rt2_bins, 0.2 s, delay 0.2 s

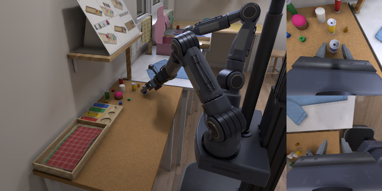R 344 -324 892, 9 1 -100, -99 -9 -9, 46. L 530 -161 793, 71 -19 -68, -25 -97 0, 50. Base. Camera 104 907 1405, 33 -80 -50, -93 -37 -1

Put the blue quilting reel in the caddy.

0 128 128 128 128 128 128 149 128 128 128 128 128 128 148 128 128 128
